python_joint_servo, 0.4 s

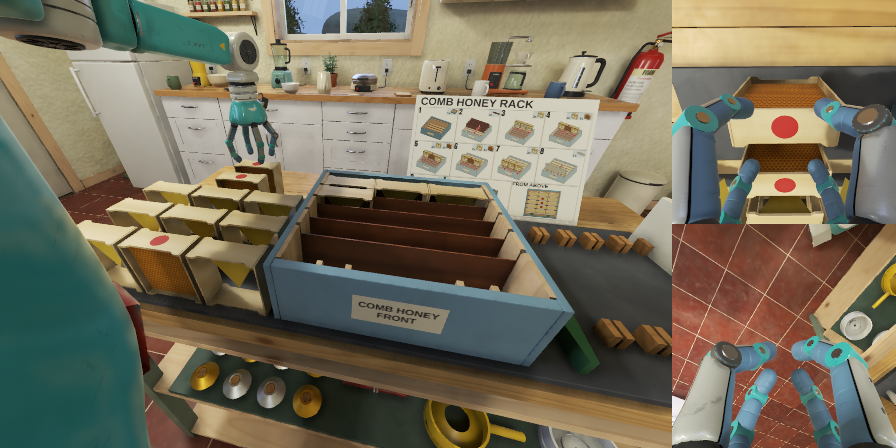R joints 53 100 -69 129 87 -68 21, 316 -424 213, 2 -2 -100, 92 38 1, 22, tips 0 -18 123, 18 0 123, 0 18 123, -18 0 123. L joints 36 74 -40 57 -95 80 -25, 427 654 145, -1 -1 -100, 98 -20 0, 68, tips 0 41 123, 41 0 123, 0 -41 123, -40 0 123. Torso joints 527. Base. Head 46 34. Camera 138 63 359, 58 59 -56, 72 -70 0
right.servo_j([0.928, 1.747, -1.202, 2.254, 1.527, -1.193, 0.373])
right.gripper.move(0.022)
right.move_thumb(0.000, -0.018, 0.123)
right.move_index(0.018, 0.000, 0.123)
right.move_middle(0.000, 0.018, 0.123)
right.move_ring(-0.018, 0.000, 0.123)
left.servo_j([0.627, 1.300, -0.698, 0.997, -1.657, 1.401, -0.431])
left.gripper.move(0.068)
left.move_thumb(0.000, 0.041, 0.123)
left.move_index(0.041, 0.000, 0.123)
left.move_middle(0.000, -0.041, 0.123)
left.move_ring(-0.040, 0.000, 0.123)
torso.move(0.527)
base.move(0.000, 0.000, 0.000)
head.move(0.799, 0.599)

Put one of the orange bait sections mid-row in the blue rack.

right.move_index(0.019, 0.000, 0.123)
right.move_ring(-0.018, 0.000, 0.124)
left.servo_j([0.626, 1.292, -0.701, 0.990, -1.661, 1.394, -0.428])
left.gripper.move(0.069)
left.move_ring(-0.041, 0.000, 0.123)
head.move(0.797, 0.599)
